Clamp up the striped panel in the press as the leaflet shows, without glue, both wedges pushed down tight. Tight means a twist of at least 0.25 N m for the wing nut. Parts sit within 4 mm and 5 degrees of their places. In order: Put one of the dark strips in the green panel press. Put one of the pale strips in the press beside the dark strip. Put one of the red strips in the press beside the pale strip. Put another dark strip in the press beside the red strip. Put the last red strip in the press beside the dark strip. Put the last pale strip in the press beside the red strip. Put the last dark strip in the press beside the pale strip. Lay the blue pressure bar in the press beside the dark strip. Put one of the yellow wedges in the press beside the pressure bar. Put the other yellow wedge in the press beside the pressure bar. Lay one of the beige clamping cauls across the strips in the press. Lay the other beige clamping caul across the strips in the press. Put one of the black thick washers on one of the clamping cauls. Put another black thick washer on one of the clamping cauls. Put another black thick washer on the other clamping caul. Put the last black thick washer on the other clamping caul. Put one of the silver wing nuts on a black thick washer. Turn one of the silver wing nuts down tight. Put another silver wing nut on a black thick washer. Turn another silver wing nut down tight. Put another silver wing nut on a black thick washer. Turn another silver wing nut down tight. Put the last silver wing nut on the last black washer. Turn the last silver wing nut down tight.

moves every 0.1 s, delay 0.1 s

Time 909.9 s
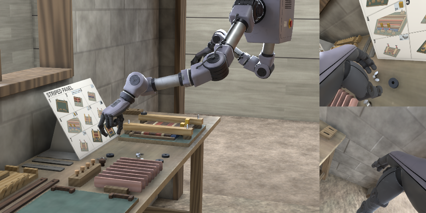C512 R565589965500600500412500547096t515488623i526605624m505606625r484606622l460602603e648582921 L455624720500600501590500544040t515481624i523426626m505426625r489460566l473462559e558559736

L501523501
L500511501
hold
hold
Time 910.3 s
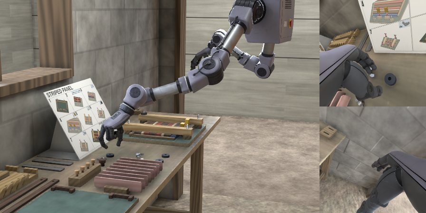C512 R565589965500600500412500547096t515488623i526605624m505606625r484606622l460602603e648582921 L455634720500600500589500546040t515481624i523426626m505426625r489460566l473462559e555563744

hold
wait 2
L501501501
hold
hold
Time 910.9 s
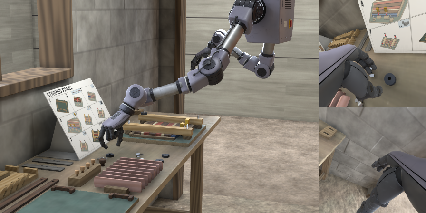C512 R565589965500600500412500547096t515488623i526605624m505606625r484606622l460602603e648582921 L455634720500600500589500546040t515481624i523426626m505426625r489460566l473462559e555563744

hold
L496505506
L493511512
L493517514
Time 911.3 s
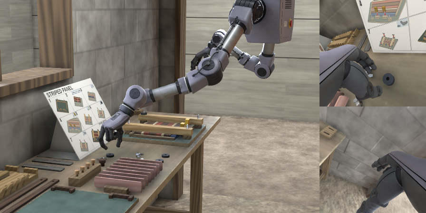C512 R565589965500600500412500547096t515488623i526605624m505606625r484606622l460602603e648582921 L454636721500600500589500546040t515481624i523426626m505426625r489460566l473462559e554564745

L495520510
L498518504
L499513501500500500500
L500507500
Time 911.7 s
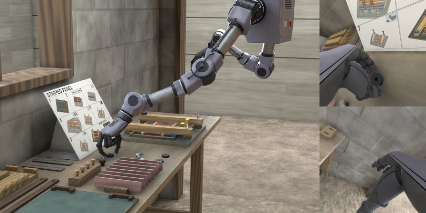C512 R565589965500600500412500547096t515488623i526605624m505606625r484606622l460602603e648582921 L453643725500600500589500546040t515481624i523426626m505426625r489460566l473462559e548565755

hold
hold
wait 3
L499499499
hold
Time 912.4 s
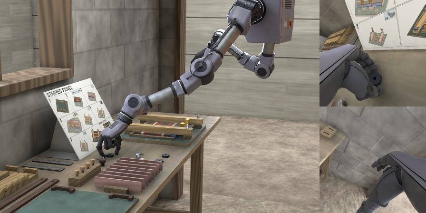C512 R565589965500600500412500547096t515488623i526605624m505606625r484606622l460602603e648582921 L453645725500600500589500546040t515481624i523426626m505426625r489460566l473462559e547565757

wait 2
Lt500499500i500502500m500501500
Lt500496500i499505500m500505500
hold
Lt500496500i499506500m500505500
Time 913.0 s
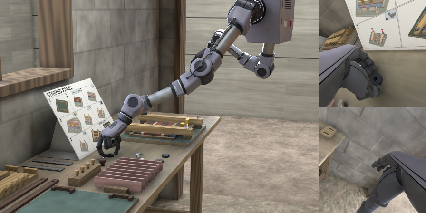C512 R565589965500600500412500547096t515488623i526605624m505606625r484606622l460602603e648582921 L452644725500600500589500546035t515479624i523429626m505428625r489460566l473462559e547565757

Lt500496500i499506500m500505500
Li499506500m500505500
Lt500497500i499506500m500505500
Lt500501500i500501499m500505500
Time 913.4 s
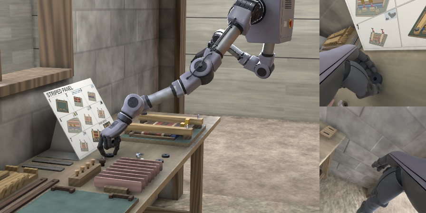C512 R565589965500600500412500547096t515488623i526605624m505606625r484606622l460602603e648582921 L452644725500600500589500546027t515476624i522435626m505434625r489460566l473462559e547565757

Lm500505500
Lt501492499i500506499m500502499r500500499
Lt502482496i499510498m500504497r500500497l500500498
Lt501485497i499508499m500502498
L500498500t501485496i499508497m500504498r500500497l500500497
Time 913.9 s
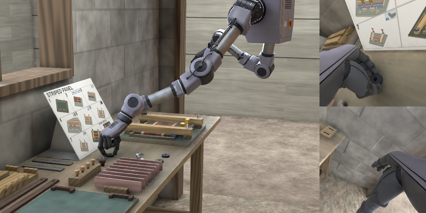C512 R565589965500600500412500547096t515488623i526605624m505606625r484606622l460602603e648582921 L452644725500600500589500546023t515475624i522437626m505437625r489460564l473462558e547565757

L500485500t502485496i499509497m500505498r500500497
L500469500t502484496i499511497m500506498l500500498
L501455499t502486497m500505499r500500497l500500498
L502446503500502500500t500494498m500504499r500500497l500500498
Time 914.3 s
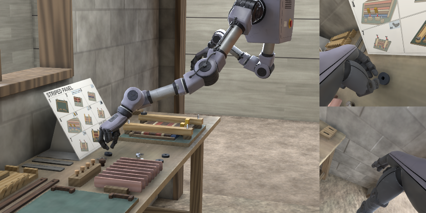C512 R565589965500600500412500547096t515488623i526605624m505606625r484606622l460602603e648582921 L452635725500600500589500546003t516462621i521445623m505442623r489460561l473462556e551565751

L509450516501509500500t499510503i500495502m500496502r500500505l500500504
L513467522501512499500t499507503i500497502m500499502
L509486514t499505504i500499502m500500503r500500506
L501497504501502499500t500499502i500503501m500503501
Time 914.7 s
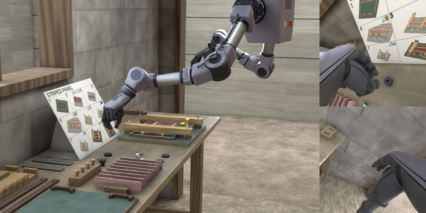C512 R565589965500600500412500547096t515488623i526605624m505606625r484606622l460602603e648582921 L456617731500600499593500536010t515467623i521443625m505441625r489460565l473463559e560557733

Lt500496501i500504500m500505500
Lt500494500i500505500m500506500
Lt500498500i500501500m500501500
L497500493500497500500t500503500i501492500m500494500
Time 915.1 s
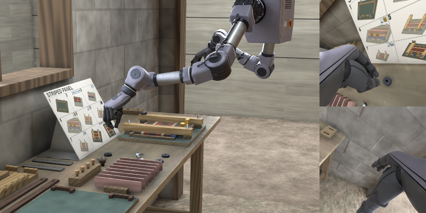C512 R565589965500600500412500547096t515488623i526605624m505606625r484606622l460602603e648582921 L456617731501600500594499535001t515463625i521448626m505447626r489460566l473462559e560557733

L493500482500493500500t500508500i501485501m500489500
L492508480500492501500t500511500i501485500m500487500
L493520483500494501500t500512500i501488500m500488500
L497529491500496500500t500512500i501490499m500489500
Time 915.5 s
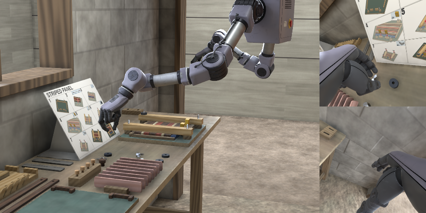C512 R565589965500600500412500547096t515488623i526605624m505606625r484606622l460602603e648582921 L453620724500600500590500544022t515471625i522434626m505435625r489460566l473462559e558557735

L499530498
L500528500
L500523500
L500513500
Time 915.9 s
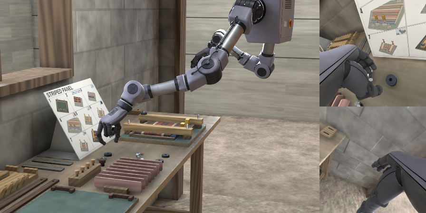C512 R565589965500600500412500547096t515488623i526605624m505606625r484606622l460602603e648582921 L453632723500600501589499546040t515481625i523426625m505426625r489460566l473462559e553563744

hold
L500501500
hold
hold
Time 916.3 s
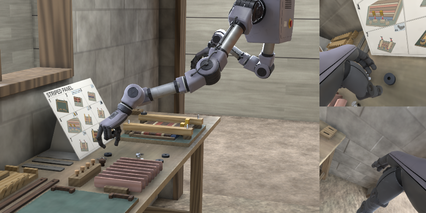C512 R565589965500600500412500547096t515488623i526605624m505606625r484606622l460602603e648582921 L453634723500600500589500546040t515481625i523425625m505426625r489460566l473462559e552564747

L498504505
L495509510
L494515513499500500500
L494519510
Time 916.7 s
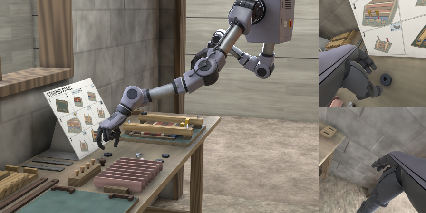C512 R565589965500600500412500547096t515488623i526605624m505606625r484606622l460602603e648582921 L451637725500600500589500546040t515481625i523425625m505426625r489460566l473462559e551565750

L497520506
L499516503
L500509500
hold
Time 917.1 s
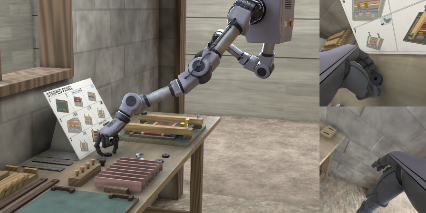C512 R565589965500600500412500547096t515488623i526605624m505606625r484606622l460602603e648582921 L450644728500600500589500546040t515481625i523425625m505426625r489460566l473462559e545565759

L500500500
hold
Lt500497500m500501500
Lt500494500i500504500m500504500
Lt500493500m500505500
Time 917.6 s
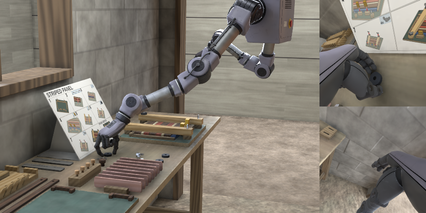C512 R565589965500600500412500547096t515488623i526605624m505606625r484606622l460602603e648582921 L450645728500600499589500546040t515481625i523425625m505426625r489460566l473462559e544565760

Lt500494500i500504500m500505500
Lt500494500i500504500m500505500
Lt500495500i500504500m500505500
Lt500494500i500504500m500505500
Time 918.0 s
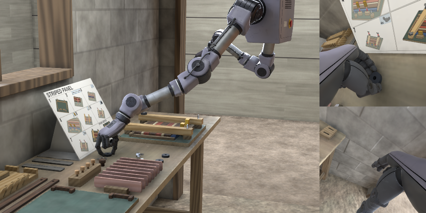C512 R565589965500600500412500547096t515488623i526605624m505606625r484606622l460602603e648582921 L450645728500600500589500546029t515475625i523430625m505432625r489460566l473462559e544565760

Lt500499499i500504500m500500499
Lt500495499i500501500m500502499
Lt501487497i500504499m500506498r500500498l500500499
Lt502479494i499508498m500510497r500500497l500500497
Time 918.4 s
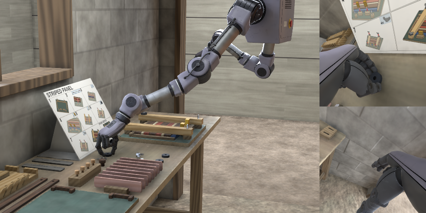C512 R565589965500600500412500547096t515488623i526605624m505606625r484606622l460602603e648582921 L450645728500600500589500546026t515474625i522433626m505433625r489460566l473462559e544565760

Lt502476492i499510497m500511496
Li499511497m500512496r500500497
L500489500r500500497l500500498
L500474500l500500498
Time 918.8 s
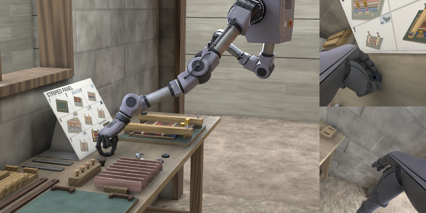C512 R565589965500600500412500547096t515488623i526605624m505606625r484606622l460602603e648582921 L450644728500600500589500546023t514471624i522433625m505434626r489460562l473462556e544565760

L500459499m500512495r500500497l500500498
L500448500500501500500t503479493l500499498
L508450508501506500500
L520457520501513500500r500499498l500499498
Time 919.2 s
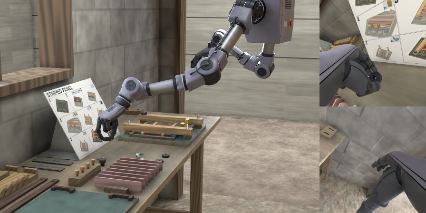C512 R565589965500600500412500547096t515488623i526605624m505606625r484606622l460602603e648582921 L450625728499600499590501545023t514471624i522433625m505434626r489460559l473462554e553564747

L532471532500520500500
L539488540501525499500
L541496544501527499500r500499499l500499499
L542498544501528499500
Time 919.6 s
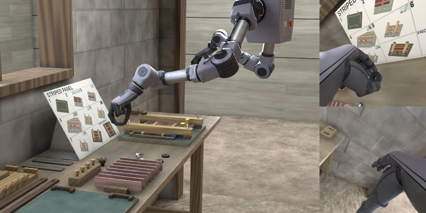C512 R565589965500600500412500547096t515488623i526605624m505606625r484606622l460602603e648582921 L465615743499600498599501515023t515471624i522433625m505434625r488459557l473461552e566553726

L542498543501527499500
L543498544502528499500r500499499l500499499
L543498544502528499500
L541498543501527499500
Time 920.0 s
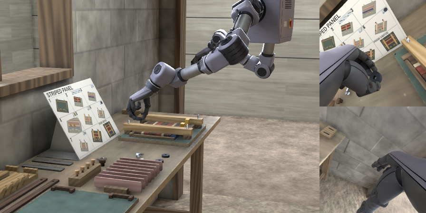C512 R565589965500600500412500547096t515488623i526605624m505606625r484606622l460602603e648582921 L483614762499600499597501474023t515471624i522433625m505434625r488458556l472460551e572539715

L541499543501527499500
L542500543501527499500
L541500543501527499500
L542501544501528499500
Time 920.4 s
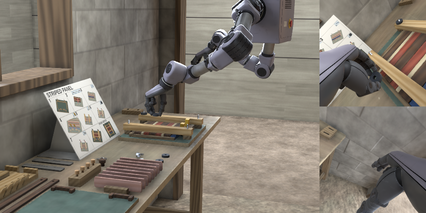C512 R565589965500600500412500547096t515488623i526605624m505606625r484606622l460602603e648582921 L502614780499600500579500438023t515471624i522433625m505434625r488457556l472460551e576535712

L542501544500528500500
L541502544500528500500
L541502545501528499500
L541502545501528499500
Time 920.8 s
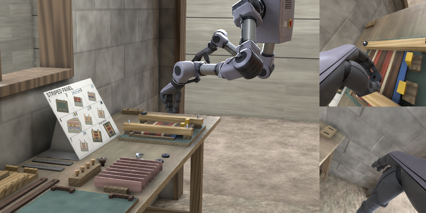C512 R565589965500600500412500547096t515488623i526605624m505606625r484606622l460602603e648582921 L520615799499600499547500412023t515471624i522433625m505434625r488457556l472460551e588553720

L541502543500527500500
L541502543500527499500
L537501541501525499500
L532501536501522499500
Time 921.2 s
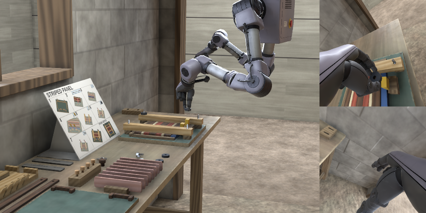C512 R565589965500600500412500547096t515488623i526605624m505606625r484606622l460602603e648582921 L538616817499600500509500400023t515471624i522433625m505434625r488457556l472460551e604577746

L525505527500517499500
L516510519500511499500
L508510510500506500500
hold
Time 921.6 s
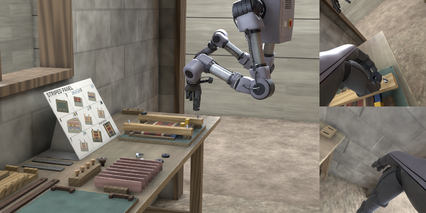C512 R565589965500600500412500547096t515488623i526605624m505606625r484606622l460602603e648582921 L548618828500600501487501401023t515471624i522433625m505434625r488457556l472460551e614585773

hold
hold
L503504499
L507508497
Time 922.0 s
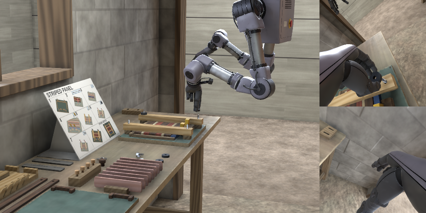C512 R565589965500600500412500547096t515488623i526605624m505606625r484606622l460602603e648582921 L548619828499600501486501401023t515471624i522433625m505434625r488457556l472460551e615586776

L506509498t504479493i499512496
L502507499
L499505500
L499504500
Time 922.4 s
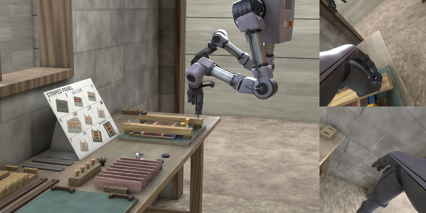C512 R565589965500600500412500547096t515488623i526605624m505606625r484606622l460602603e648582921 L550623827499600501486501401023t516472624i522433625m505435625r488457556l472460551e618585775

L500504500
L500504500
L500503500
hold
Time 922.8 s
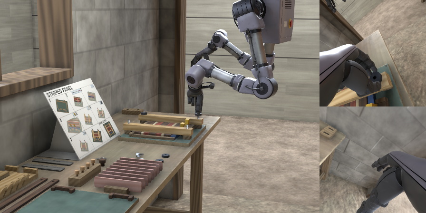C512 R565589965500600500412500547096t515488623i526605624m505606625r484606622l460602603e648582921 L550624827500600501486501401023t516472624i522433625m505435625r488457556l472460551e618585775

hold
hold
L500504500t501478493
L501508500
L501508500
